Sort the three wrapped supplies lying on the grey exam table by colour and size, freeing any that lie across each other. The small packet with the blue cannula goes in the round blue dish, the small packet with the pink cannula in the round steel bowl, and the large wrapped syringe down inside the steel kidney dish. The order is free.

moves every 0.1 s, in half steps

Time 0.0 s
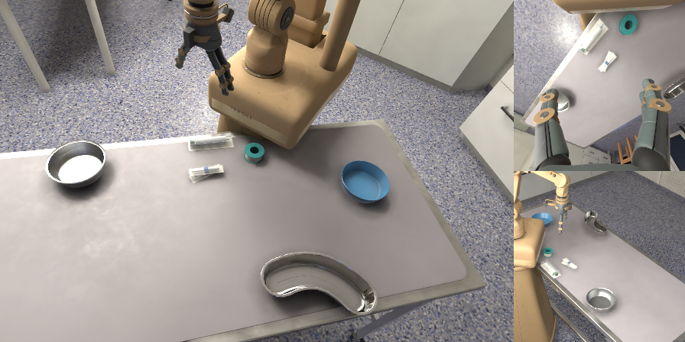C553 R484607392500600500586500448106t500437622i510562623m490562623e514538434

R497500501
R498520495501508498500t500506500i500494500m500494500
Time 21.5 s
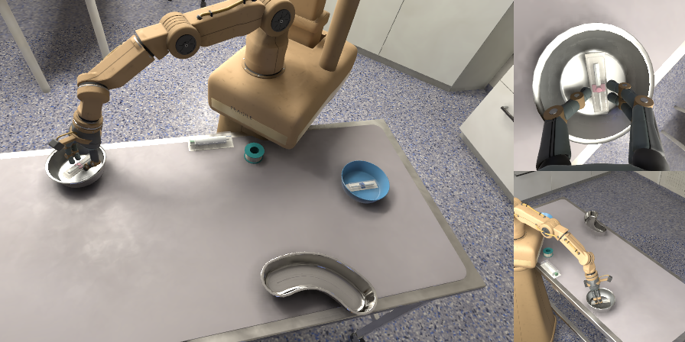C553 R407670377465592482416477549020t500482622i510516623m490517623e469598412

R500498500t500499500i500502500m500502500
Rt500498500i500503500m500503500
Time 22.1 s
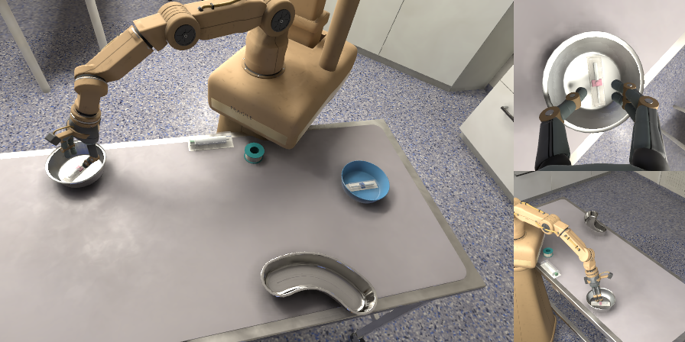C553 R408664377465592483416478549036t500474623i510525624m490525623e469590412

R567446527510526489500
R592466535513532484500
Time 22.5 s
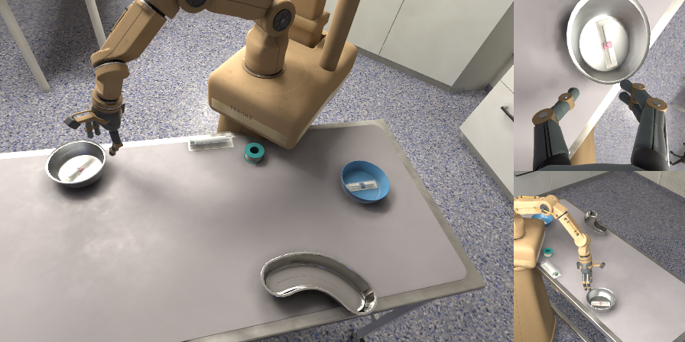C553 R426656384472596497427481565054t500465622i510534624m490534623e476570411

R605502541513540478500m500501500
R606504542512540477500
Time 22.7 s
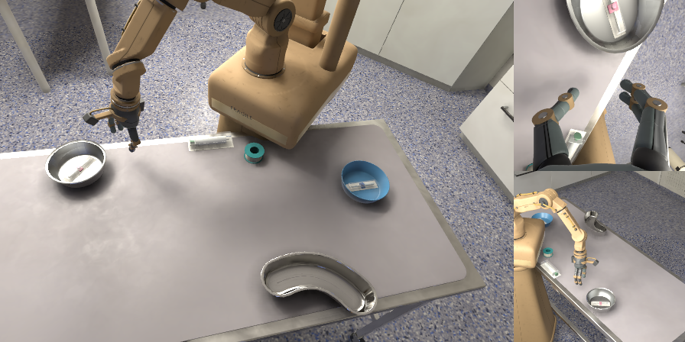C553 R434656388477597502434482573054t500465622i510534624m490534623e480565411

R606502544510542476500
R604502543508542475500
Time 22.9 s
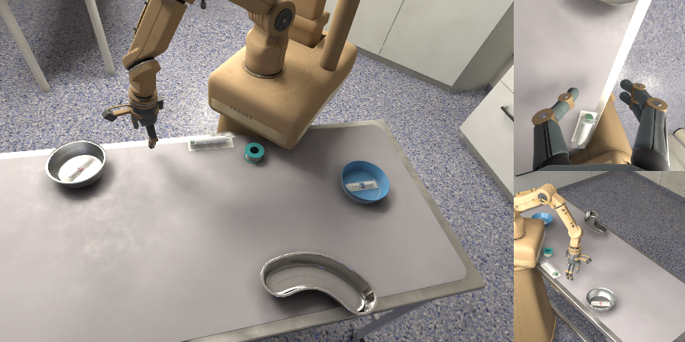C553 R449656394488599510447485583055t500465622i510534624m490534623e483561411

R600504541505540476500
R590506538504536478500
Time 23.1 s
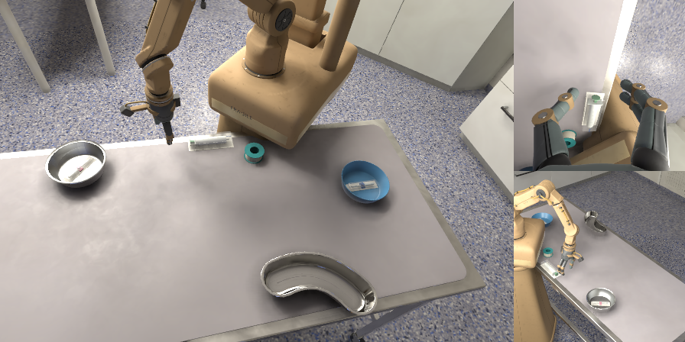C553 R457656397495599512456487589055t500465622i510534624m490534623e485558412

R577506534503532481500
R559510525501524485500
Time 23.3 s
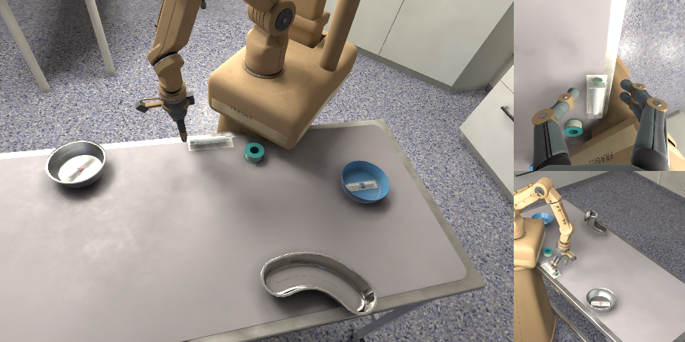C553 R469657402505599513469489594055t500465622i510534624m490534623e487556413

R542512519500518487500
R522508509
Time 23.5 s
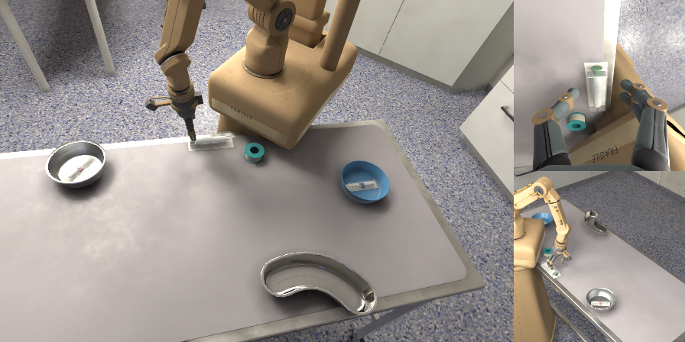C553 R473658404509599513473490596055t500465622i510534624m490534623e487555414

R505504503
hold
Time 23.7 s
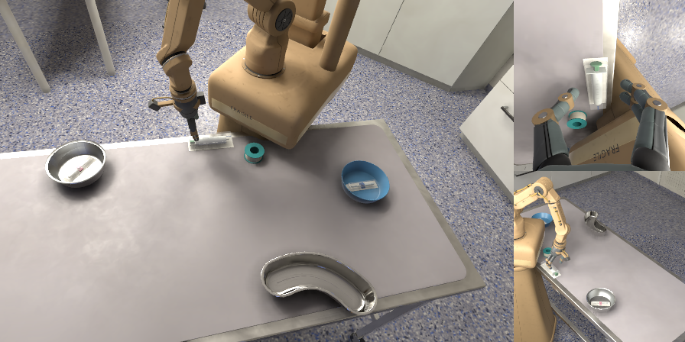C553 R475659404512599513476490597055t500465622i510534624m490534623e487556414

hold
R500522500500502500500
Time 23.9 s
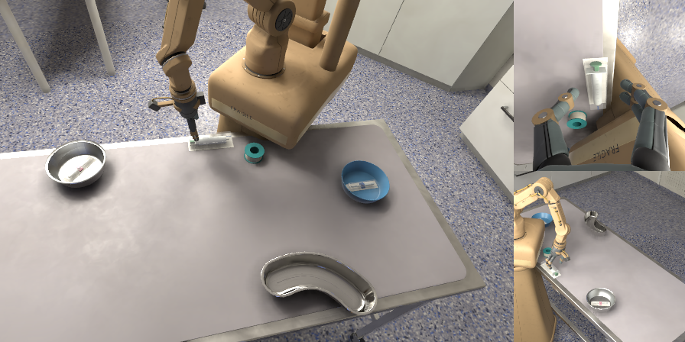C553 R475659405512598513476490597055t500465622i510534624m490534623e487556413

R500544500
R500548500500502500500
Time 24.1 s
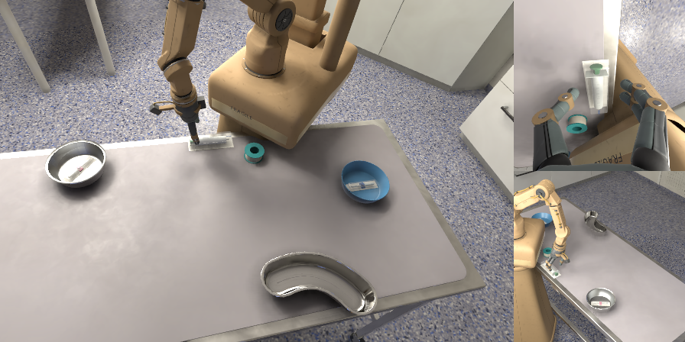C553 R475662405512598513477490597055t500465622i510534624m490534623e485559412

R500544500
R499536502
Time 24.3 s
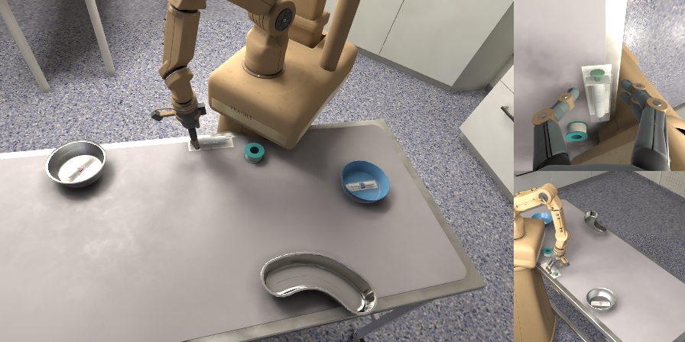C553 R476669405512598513477490597055t500465622i510534624m490534623e483563410

R497524501
R498512499
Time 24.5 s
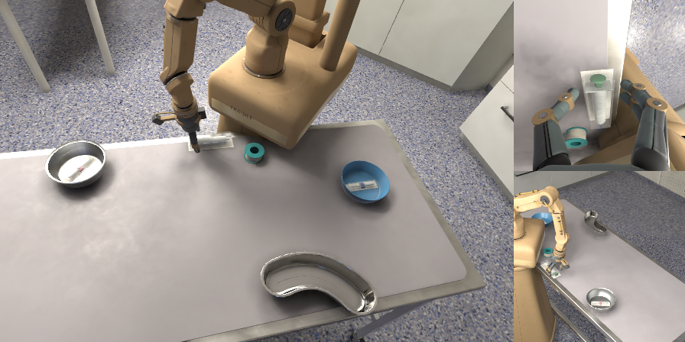C553 R475671405512598513477490597055t500465622i510534624m490534623e481565409

hold
hold
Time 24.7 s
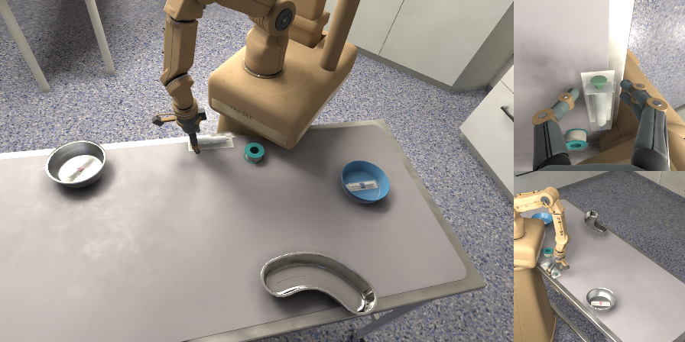C553 R476672404512598513477490597055t500465622i510534624m490534623e481566409

hold
Rt500505500i500495500m500495500
hold
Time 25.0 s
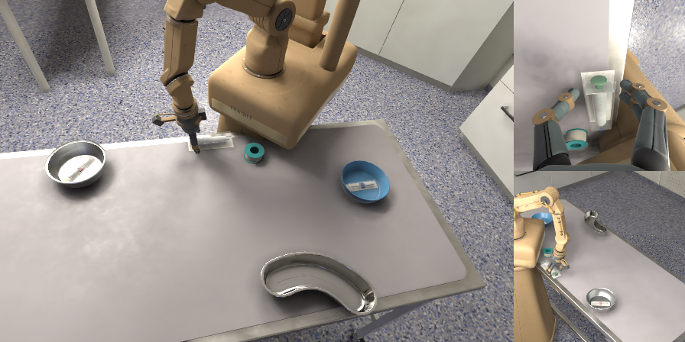C553 R476672404512598513477490597052t500467623i510533624m490533623e481566409

Rt500505500m500495500
Rt500505500i500495500m500495500
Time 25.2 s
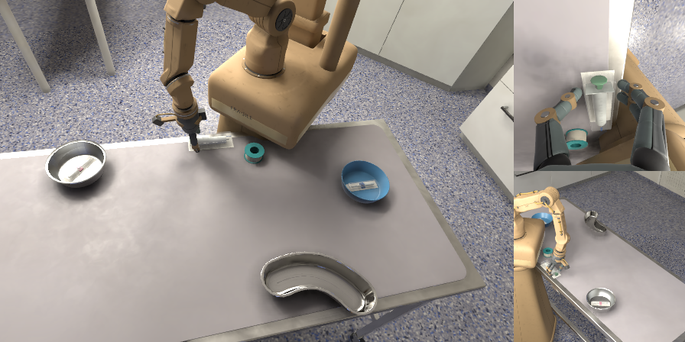C553 R476672404512598513477490597045t500470623i510529624m490530623e481565409

Rt500505500i500494500m500495500
Rt500506500m500495500
Rt500504499i500497499m500498500
Rt500511497i500492498m500493498
Rt500518495i500487497m500487497
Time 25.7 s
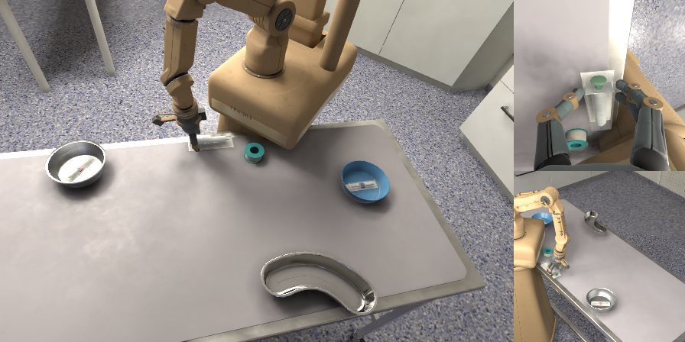C553 R476672404512598513477490597041t500472622i510527623m490528623e481565409

Rt500520494i500485496m500485496
R497488496t500520494i500484496m500485497
R495470488
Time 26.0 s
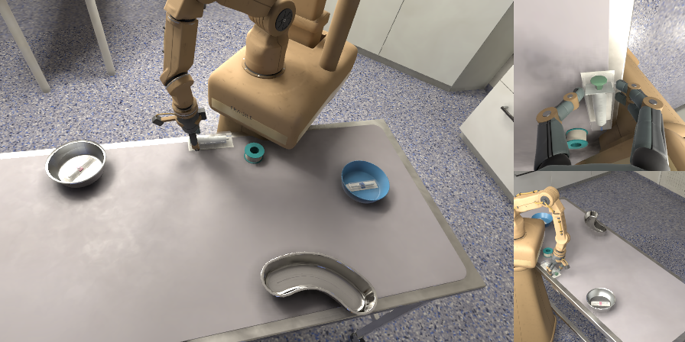C553 R475671404512598513477490597040t500473622i510527623m490527623e482565409

R490452470
R483440445
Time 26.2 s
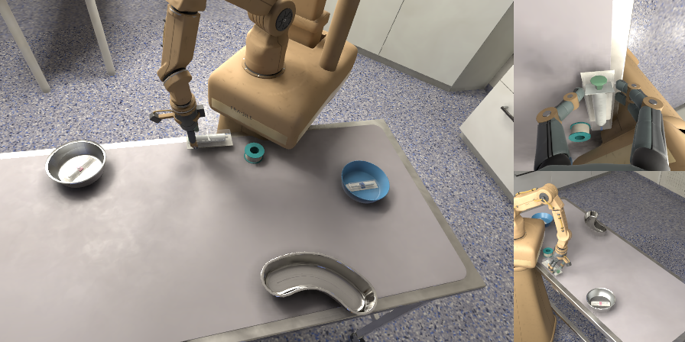C553 R475666401512599513477490597040t500473622i510527623m490527623e484561409

R492438422502488501500
R512446410503466504500
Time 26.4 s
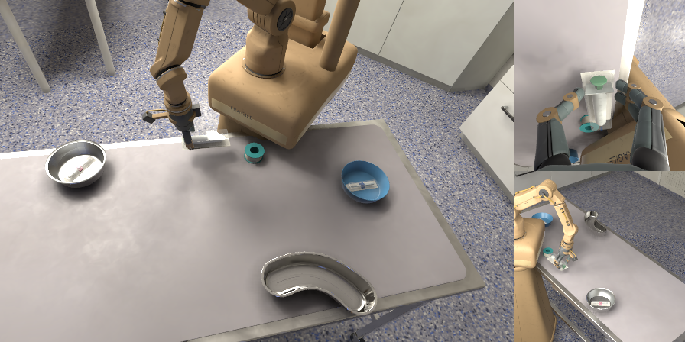C553 R473660396511598513476490597040t500473622i510527623m490527623e488559408

R538458407504446506500
R560474411503430508500
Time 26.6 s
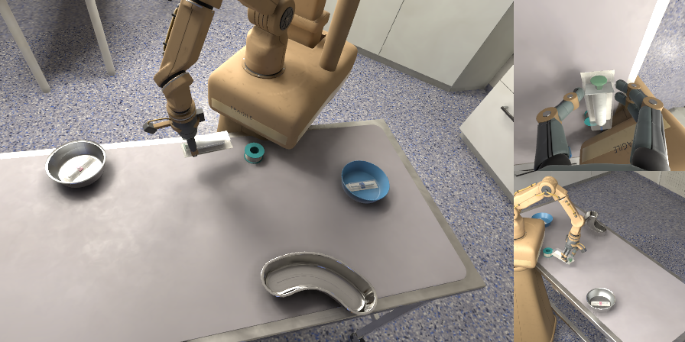C553 R476655386507598516462488591040t500473622i510527623m490527623e494559404

R572484418502420510500
R578490425499416511500
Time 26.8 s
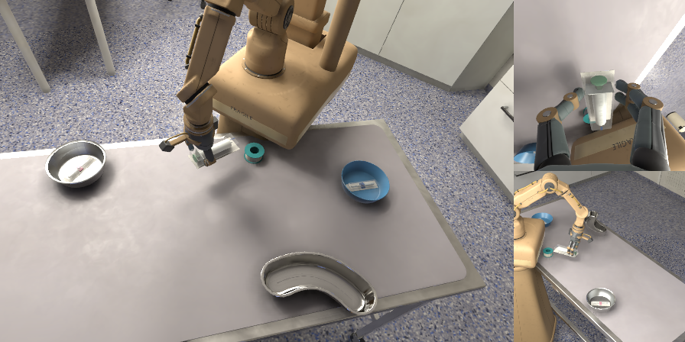C553 R483652376498598519438484577040t500473622i510527623m490527623e502559399

R579494428497416510500
R578496429495418511500
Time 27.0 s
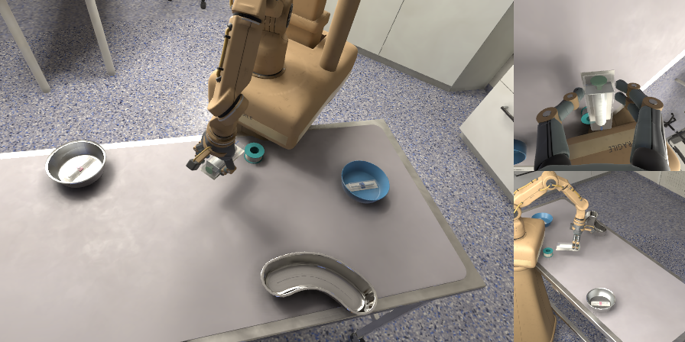C553 R491651368488598516418481554040t500473622i510527623m490527623e509560396

R577496431495418511500
R579494432493416510500
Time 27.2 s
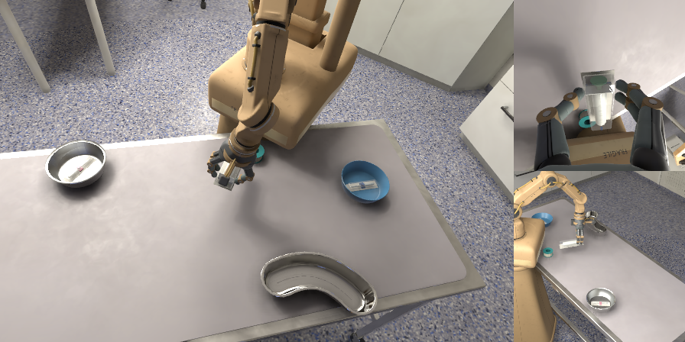C553 R500651360479597510407477528040t500473622i510527623m490527623e516561395

R578494429490416506500
R577496431488418505500
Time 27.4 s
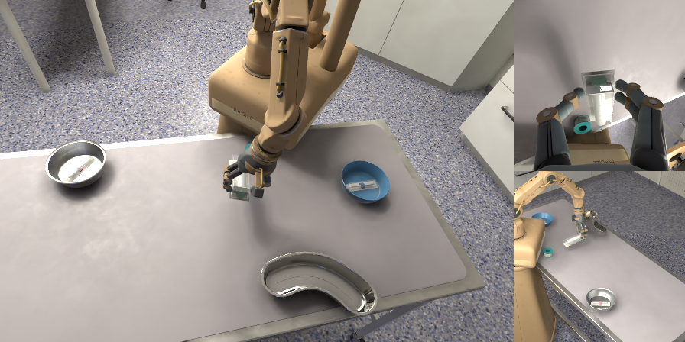C553 R509650353473596500404473498040t500473622i510527623m490527623e522562394

R577496431488418505500
R577494431487416503500
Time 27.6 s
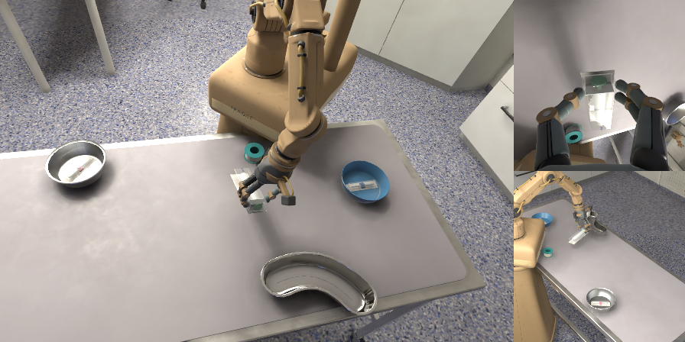C553 R519649343473595486412470464040t500473622i510527623m490527623e527563394

R575494430487416500500
R573494429485418499500
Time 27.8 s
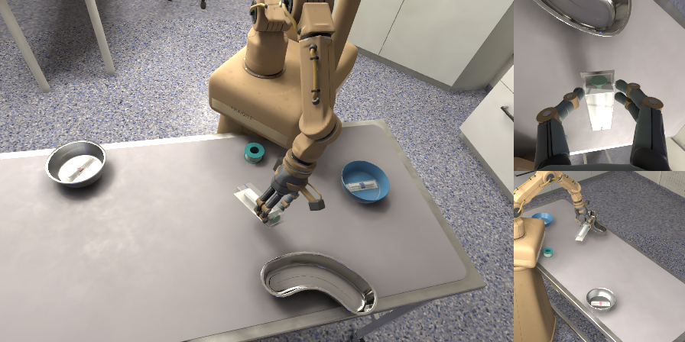C553 R528648335479594474427467440040t500473622i510527623m490527623e530565393

R572496431486418497500
R572496431487418496500
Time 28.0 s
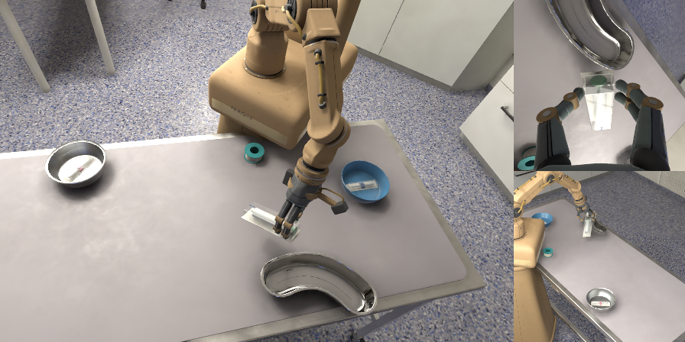C553 R536648328488593465448464422040t500473622i510527623m490527623e531567392

R567496433487424494500
R559496440488432492500
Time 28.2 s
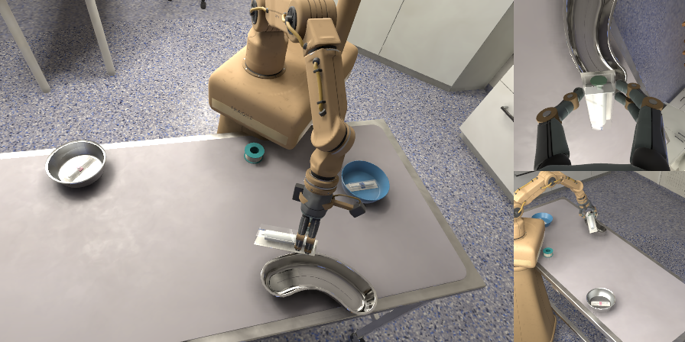C553 R544648320501591460471461412040t500473622i510527623m490527623e531572390

R546502452490444493500
R537508462492456494500
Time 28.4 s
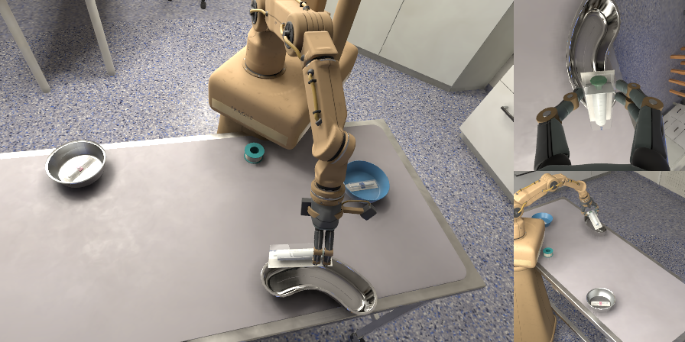C553 R550648315512590458489459409040t500473622i510527623m490527623e531578388

R523508476494472495500
R508504488496486498500
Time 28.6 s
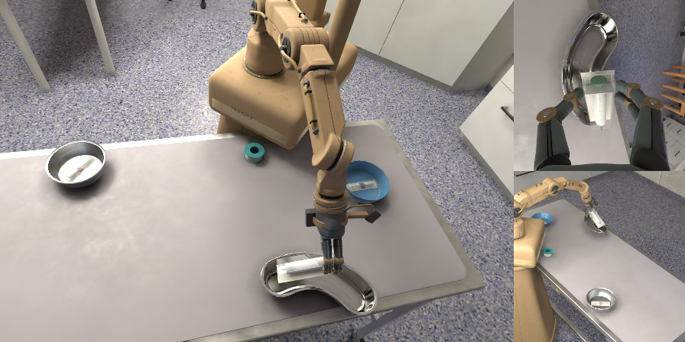C553 R553648312518589458499458409040t500473622i510527623m490527623e531583386

R499500497498496499500
hold
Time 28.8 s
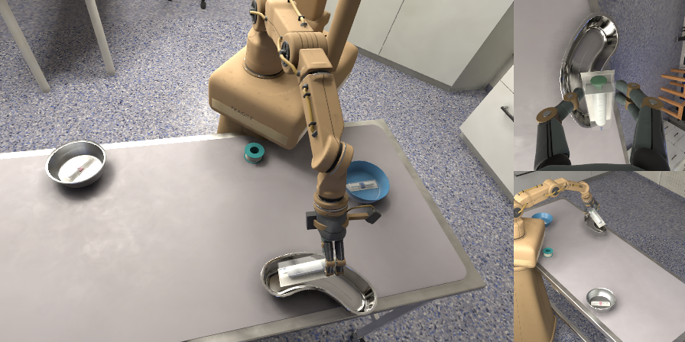C553 R553649312519589458501457410040t500473622i510527623m490527623e531584386

hold
R496520504503502499500
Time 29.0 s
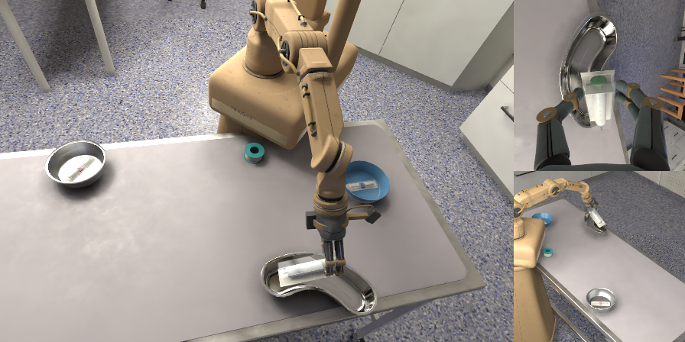C553 R553649312519589458500457410040t500473622i510527623m490527623e531584386

R490542506504504500500
R490550506504504502500
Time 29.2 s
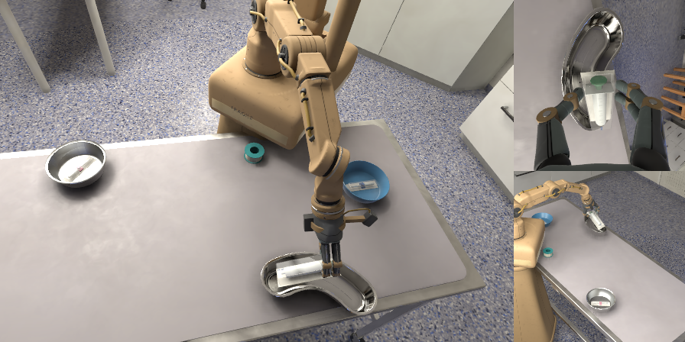C553 R552653312518589459499459409040t500473622i510527623m490527623e531587386

R496546504502502501500
R499536502
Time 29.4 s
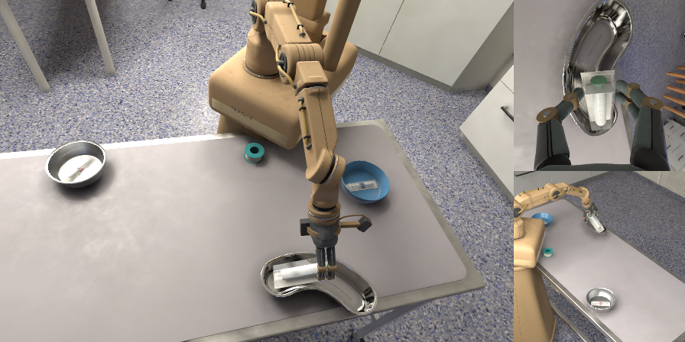C553 R552658313517590460499459409040t500473622i510527623m490527623e531591385

R497526501
R496512503
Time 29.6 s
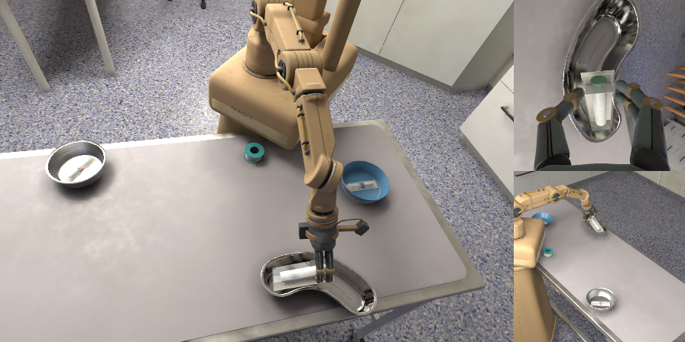C553 R552661312517590460499459409040t500473622i510527623m490527623e531594385

hold
hold
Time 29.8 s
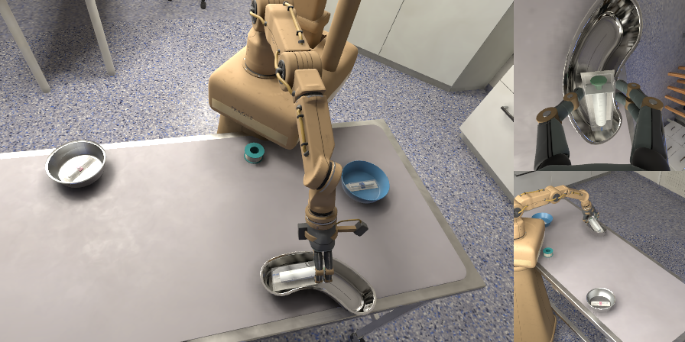C553 R552662313517590460498459409040t500473622i510527623m490527623e531594385

R499500502
hold
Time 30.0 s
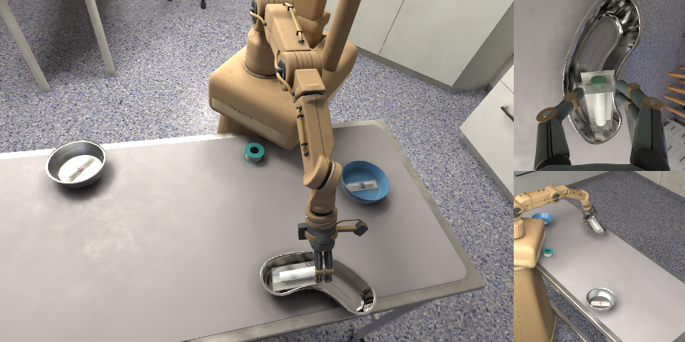C553 R552662313517590460498459409040t500473622i510527623m490527623e531594385

Rt500515496i500488497m500488497
R497498501t500505499i500496499m500496499
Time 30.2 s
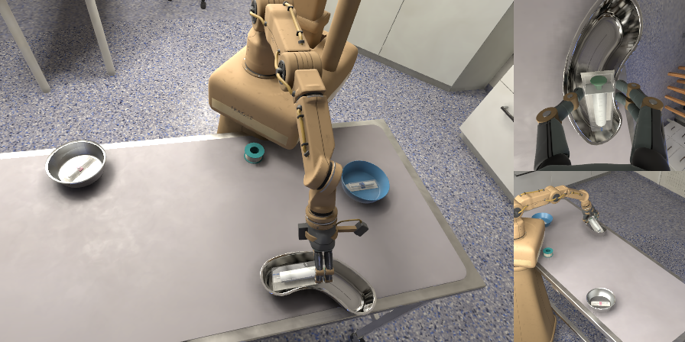C553 R552662313517590460498459409040t500473622i510527623m490527623e531594385

R497496501t500499500i500501500m500501500
Rt500499500i500501500m500501500
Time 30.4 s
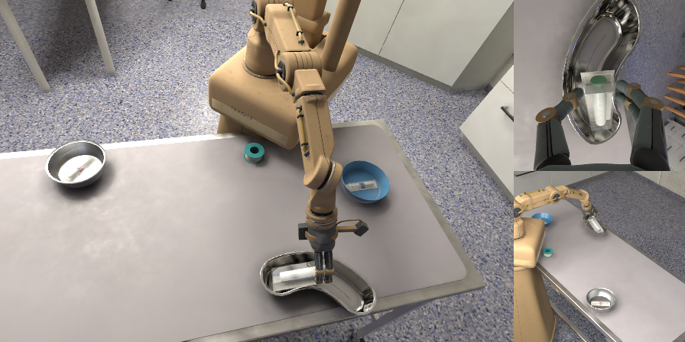C553 R552661312517590460498459409043t500471622i510528623m490528623e531594385

Rt500498500i500502500m500502500
R499496502t500498500i500502500m500502500
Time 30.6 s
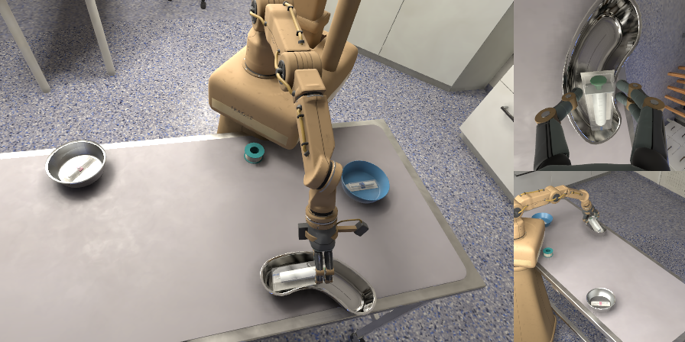C553 R552661312517590460498459409045t500470622i510529623m490529623e531594385

R499492502t500496500i500504500m500504500
R496472503
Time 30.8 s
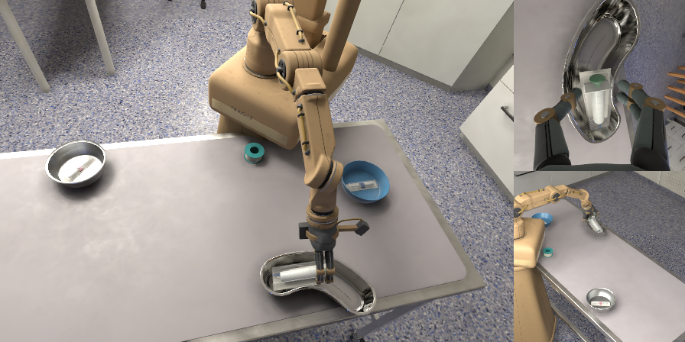C553 R552660313517590460498460409048t500468622i510531623m490531623e531593385

R496448504
R493430519m500501500
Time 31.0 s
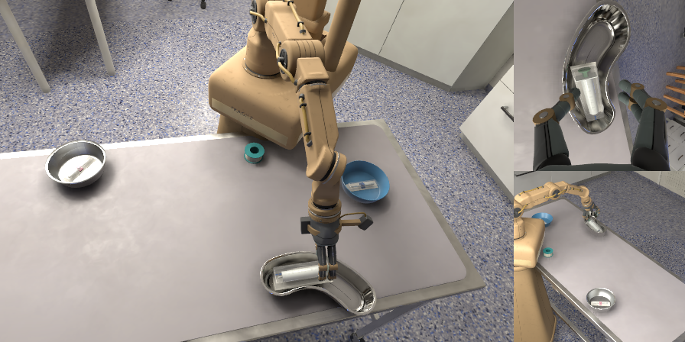C553 R552655313517590460498459409051t500467622i510532623m490532623e531588385

R491424536
R486444555
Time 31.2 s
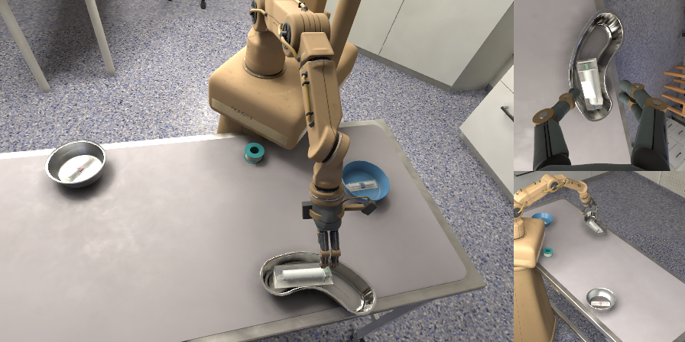C553 R551647316517590459498459409051t500467622i510533623m490533623e530576388

R482472567
R482490563
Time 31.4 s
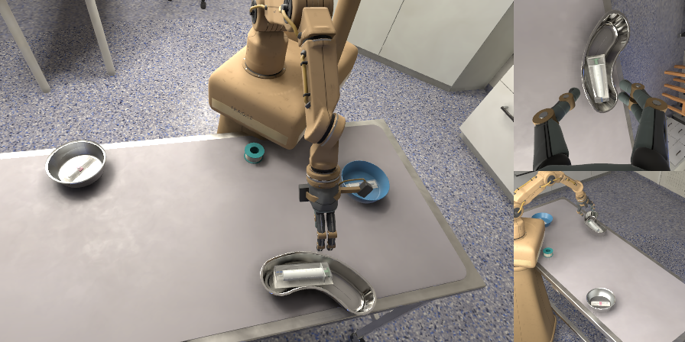C553 R549643325518590459498459409051t500467622i510533623m490533623e529567392

R485498548
R491500527
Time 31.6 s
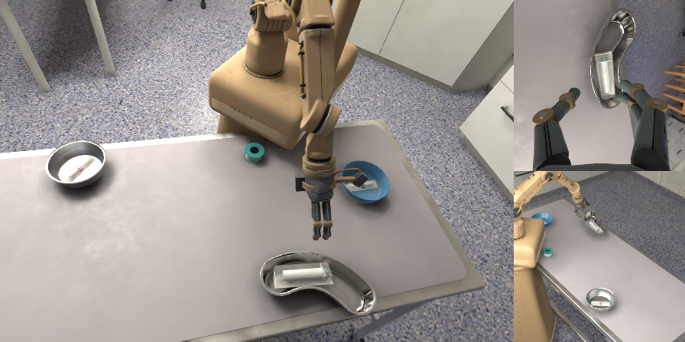C553 R548643329518590459498459409051t500467622i510533623m490533623e528562395

hold
hold
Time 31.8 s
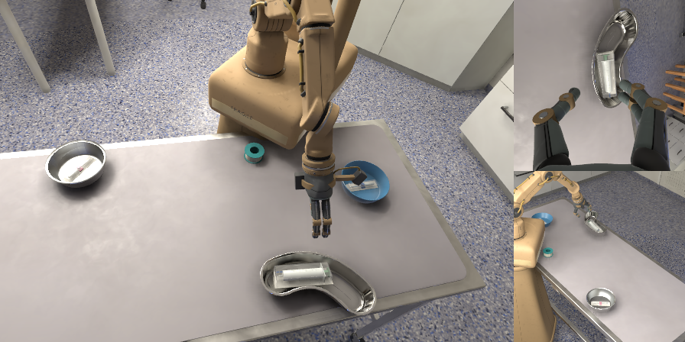C553 R548643330517590459498459409051t500467622i510533623m490533623e528561395

hold
hold
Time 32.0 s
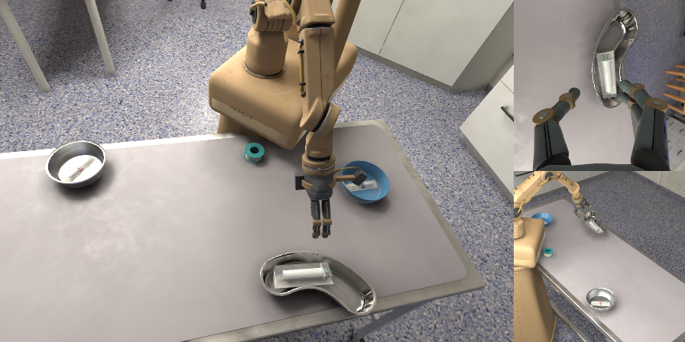C553 R548643330517590460498459409051t500467622i510533623m490533623e528561395

hold
hold
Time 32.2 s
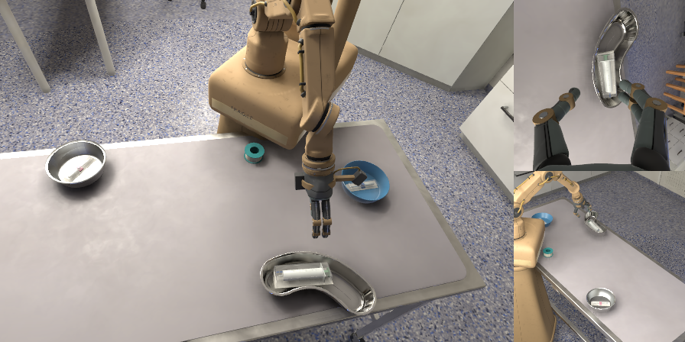C553 R548643330517590460498459409051t500467622i510533623m490533623e528561395

hold
hold
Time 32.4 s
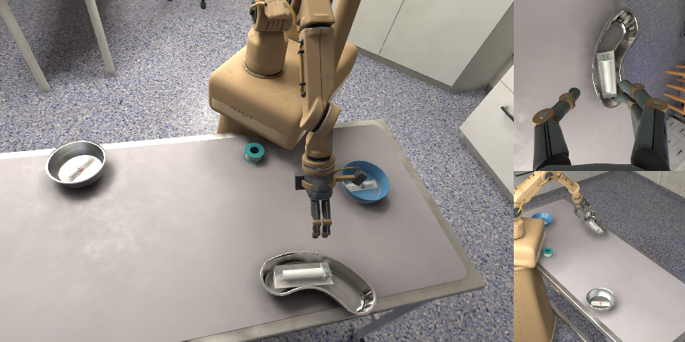C553 R548643330517590460498459409051t500467622i510533623m490533623e528561395

hold
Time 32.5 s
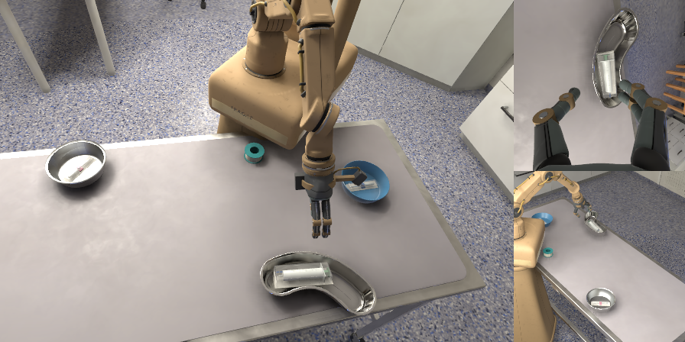C553 R548643330517590460498459409051t500467622i510533623m490533623e528561395

R497500501
done
